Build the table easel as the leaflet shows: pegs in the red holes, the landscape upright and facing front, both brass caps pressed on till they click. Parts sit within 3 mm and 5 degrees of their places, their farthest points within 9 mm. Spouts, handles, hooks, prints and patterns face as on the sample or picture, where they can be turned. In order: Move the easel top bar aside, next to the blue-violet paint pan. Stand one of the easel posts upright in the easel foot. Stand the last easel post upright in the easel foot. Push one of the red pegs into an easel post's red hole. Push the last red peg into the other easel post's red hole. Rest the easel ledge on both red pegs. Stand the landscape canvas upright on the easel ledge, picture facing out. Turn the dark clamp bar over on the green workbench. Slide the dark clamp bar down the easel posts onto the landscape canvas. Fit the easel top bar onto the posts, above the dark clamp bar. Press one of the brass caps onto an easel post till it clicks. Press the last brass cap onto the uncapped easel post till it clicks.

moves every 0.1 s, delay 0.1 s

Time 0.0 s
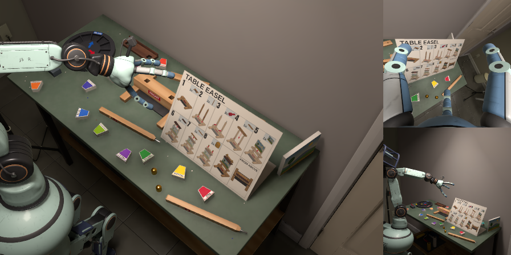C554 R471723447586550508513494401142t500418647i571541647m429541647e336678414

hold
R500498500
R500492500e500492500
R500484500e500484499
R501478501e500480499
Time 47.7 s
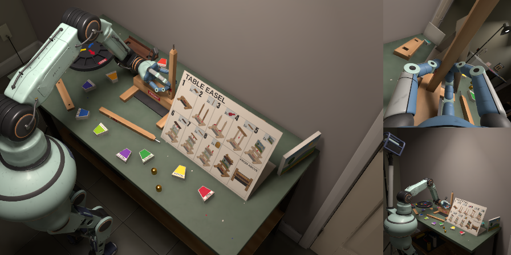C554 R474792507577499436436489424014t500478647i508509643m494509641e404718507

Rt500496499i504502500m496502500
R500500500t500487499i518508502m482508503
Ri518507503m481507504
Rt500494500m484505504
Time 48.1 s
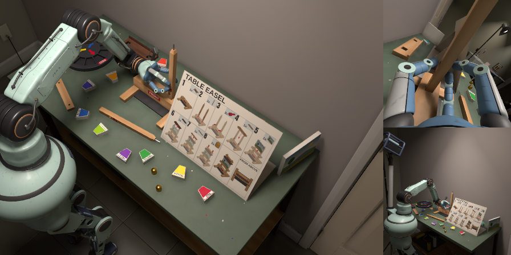C554 R474792506576498436436489424035t500468647i518513644m484514643e404718507

Rt500501500i507502501m491502502
hold
Ri502501501
hold
hold
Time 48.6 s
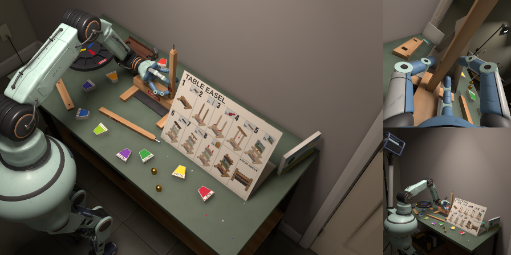C554 R474792506576498436436489424051t500466647i529517646m472517646e404719507

R492501507501499500500t500501500
R485502513502498500500i500499500
R485500512505496503500
R489499507508494507500
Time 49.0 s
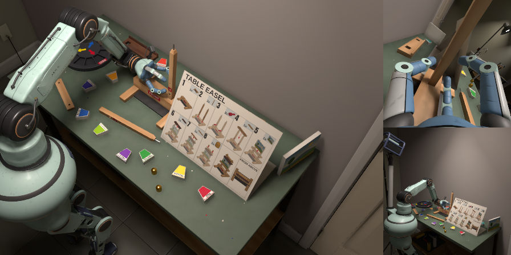C554 R470792510578500437438490423051t500467646i529517647m472517646e402718508

R492499500511492510500
R495499495512491511500
R496499492512491511500
R494501490513492511500
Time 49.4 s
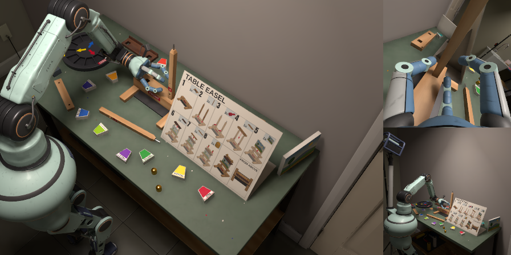C554 R467792510583521449449495414051t500467646i529516647m472517646e398705505

R492502489513492511500m500500501
R490503488512492512500
R489504487513492512500
R490505487513492511500
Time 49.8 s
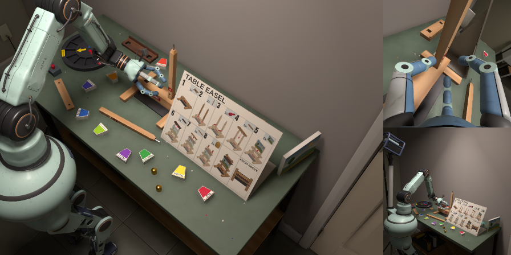C554 R463794505583544466460504408051t500467646i529516647m471517647e396689496

R490507487513492511500
R489508488512493512500
R489509488512493512500
R489510488513493512500
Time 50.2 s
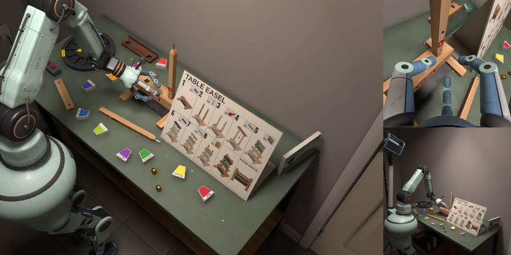C554 R458798500577562485470515406051t500467646i529516647m471517647e395678486

R487510487512494513500
R484509486512495514500
R482508486511496515500
R480507486509497516500
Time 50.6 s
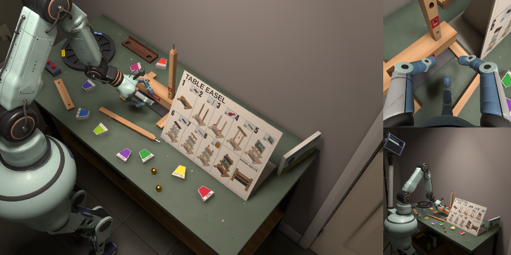C554 R451803495563577504473527408051t500467646i529516647m471517647e397671476

R479507485508499517500
R478506486506501518500
R479505489504502518500
R482505491502503518500
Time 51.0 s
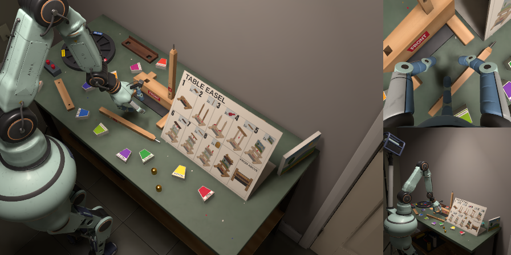C554 R441806489542590513466529410051t500467646i529516647m471517647e398666467

R486505494501503515500
R490503496500502512500
R492503496499502511500
R490503497500502512500
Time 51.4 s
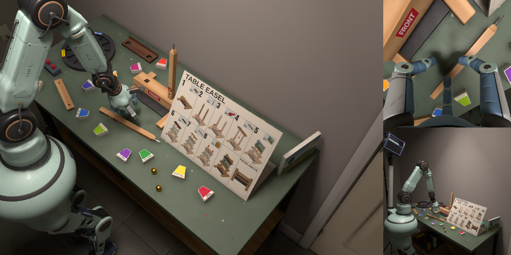C554 R435808486522597512457521412051t500467646i529516647m471517647e399664463

R487504496499503515500
R487504494499503517500
R487504493498503518500
R490507495498503515500
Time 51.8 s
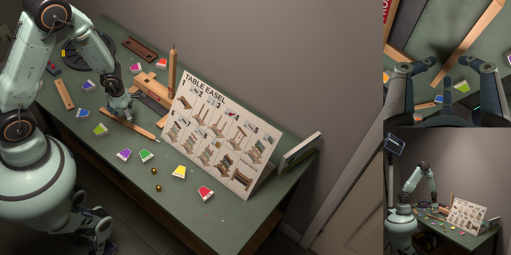C554 R428809484500599510450509414051t500467646i529516647m471517647e402665461

R493511496499502510500
R496511498500501505500
hold
R499501500
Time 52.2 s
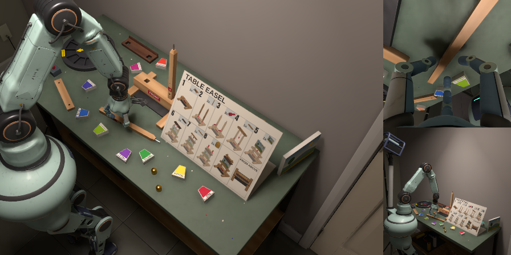C554 R425813483487599509447501415051t500467646i529516647m471517647e407669462

R500500500500500500500
R500500500
hold
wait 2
R500505499499500500500
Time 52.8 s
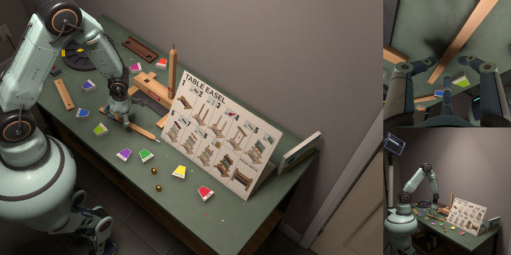C554 R425813483487599509447501415051t500467646i529516647m471517647e407669463

R500511498
R500513499
R500513499
R499512500
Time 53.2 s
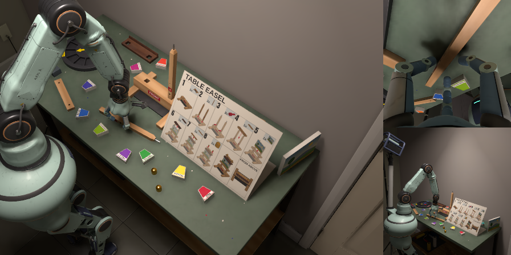C554 R425817482487599508447500415051t500467646i529516647m471517647e410672464

R500509500
R500505500
hold
hold
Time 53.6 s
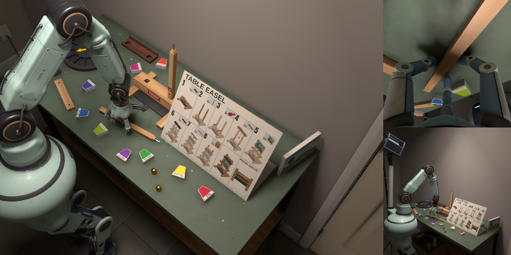C554 R425821482487599508447500415051t500467646i529516647m471517647e413675466

hold
Rt500512500i489494500m511493500
hold
Rt500512500i489494500m512493500
Rt500503499i495497498m505497498
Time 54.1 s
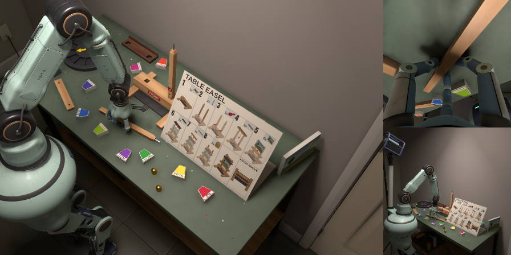C554 R425821482487599508447500415034t500476647i522513647m478512647e413675466

Rt500511495i487492493m514492492
Rt500518490i479487486m521486485
Rt500520490i480487487m520486487
Rt500520489i483487488m516487488
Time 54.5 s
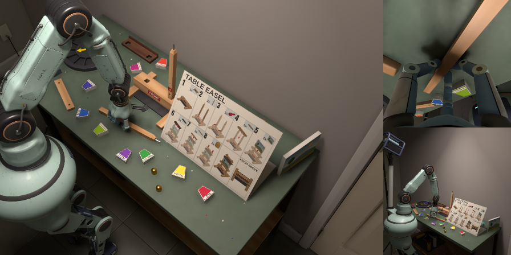C554 R425821482487599508447500415018t500479646i512510643m490510643e413675466

hold
Rt500520490i488488491m511488491
hold
R500494500
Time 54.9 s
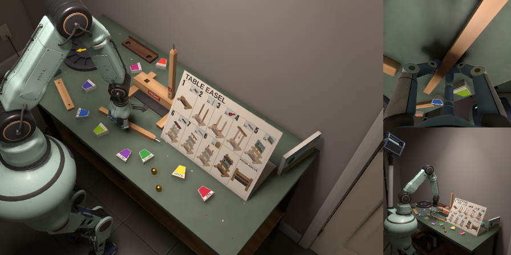C554 R425821482487599508447500415013t500479646i507510641m495509641e413675466

R501484501
R502477504501501496500
R504475509502502489500
R506476513503501484500
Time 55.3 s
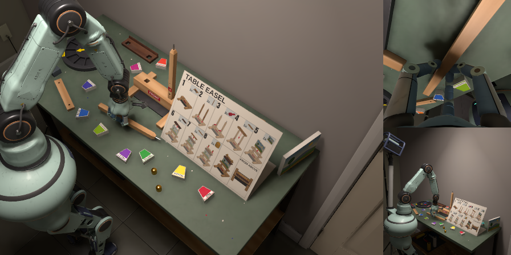C554 R426815483490599509446502416013t500479646i507510641m495509641e408670464

R508478513504501483500
R510481512504500482500
R511483512502499481500
R511483514501498481500
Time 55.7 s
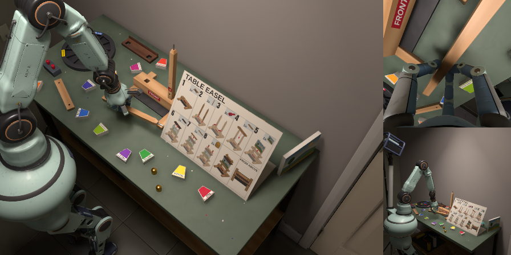C554 R430806488515598514448520417013t500479646i507510641m495509641e397663461

R512483517501497482500t500519491i489488491m510488492
R514482520501496482500
R515480524500495482500
R513479524498497483500
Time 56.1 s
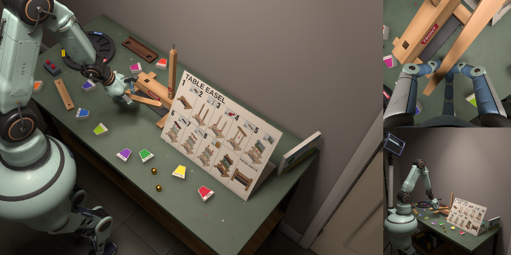C554 R436798496541590517460535415013t500479646i507510641m495509641e390660463

R512478523496499484500
R510478520494501487500
R508478519493503489500
R507479519493505490500
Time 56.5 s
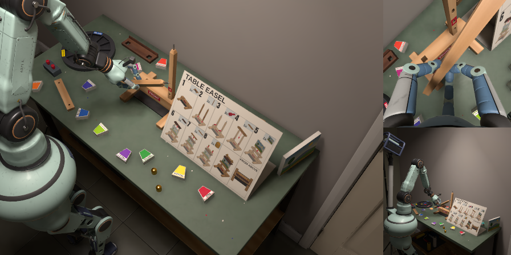C554 R442788505560579514470538412013t500479646i507510641m495509641e385660466

R506481519492507490500
R505482520489508491500t500518491i490488492m509489492
R504483522487509492500
R504486522487510492500
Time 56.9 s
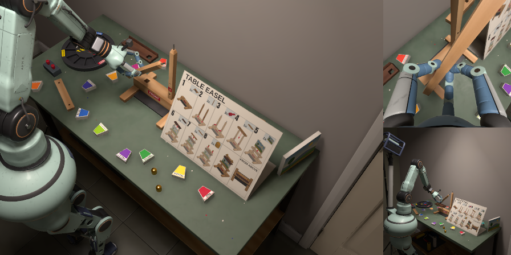C554 R445779513571570498467531411013t500479646i507510641m495509641e382662472

R505489521486510492500
R506492519485509492500
R506494517486508491500
R505495516486507491500
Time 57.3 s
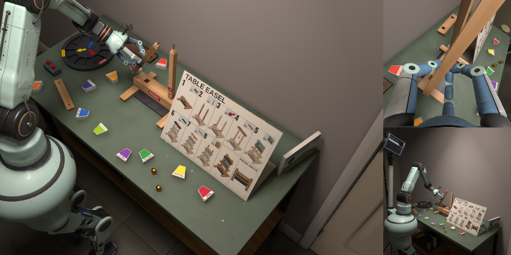C554 R448773522577558473457516411013t500479646i507510641m495509641e382671485

R505496515486507490500
R504498514486507490500
R503500513486508490500
R502502511487508489500
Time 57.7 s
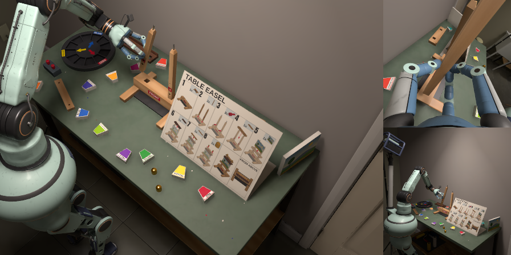C554 R450771528580539454448504414013t500479646i507510641m495509641e383684498

R500504510488507489500
R498507507490505491500
R497511503493504494500
R497511501496502496500
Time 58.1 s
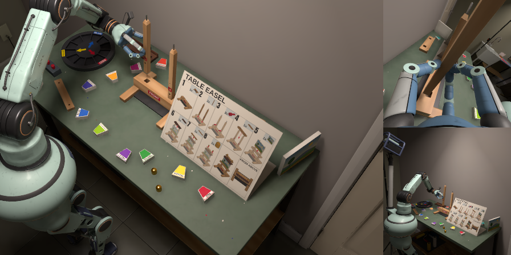C554 R450772532578518440439498420013t500479646i507510641m495509641e384701509

R499506500498501498500
R500501500
hold
hold
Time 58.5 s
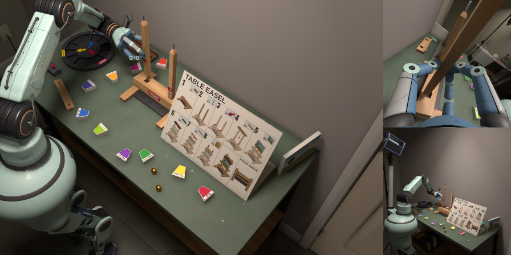C554 R449775532577513438437497422013t500479646i507510641m495509641e385706511

hold
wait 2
R500504499498498502500
R499508498497496503500
R499509498496495503500
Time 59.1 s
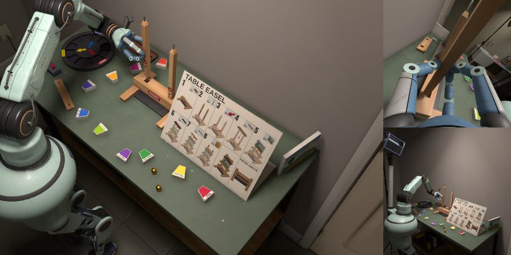C554 R449776532578513439439494421013t500479646i507510641m495509641e384706511

R499507497496496502500
R499505498498498501500
hold
hold
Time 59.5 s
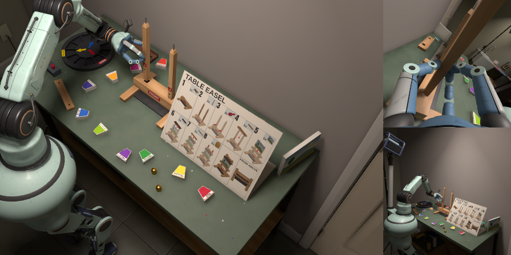C554 R448779531581512442443489418013t500479646i507510641m495509641e384706511

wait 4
R500501500
R500503500500499500500
R500504500
R500505500
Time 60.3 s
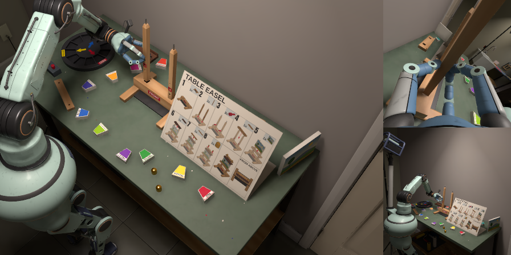C554 R449780531581513443444489418013t500479646i507510641m495509641e384706511

R500505500
R500505500
R499505499
R499505499
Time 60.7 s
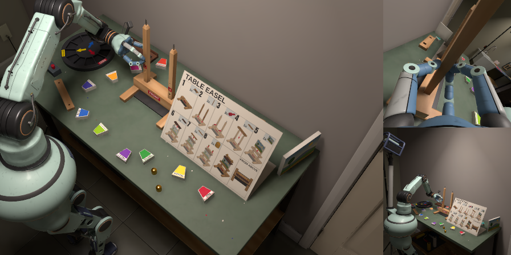C554 R448781531581512443444490418013t500479646i507509642m495509641e384708512

R500500500
hold
R501499500
hold
hold
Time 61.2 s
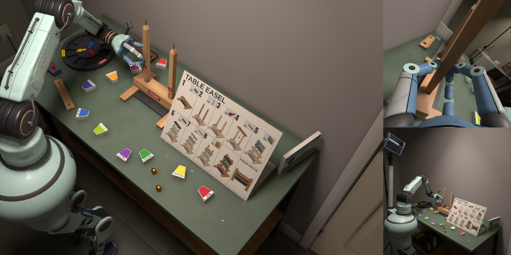C554 R449782531581513443444489418013t500479646i506510641m495509641e384708512

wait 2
R499502500
R499504499
R499506499
R500508499
R500509499
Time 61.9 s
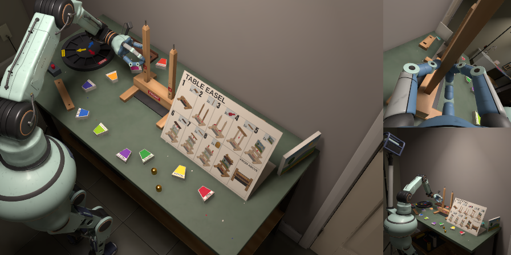C554 R448782531581512443444490418013t500479646i507509642m495509641e384708512

R500508499
R499508499
R499508499
R500509499
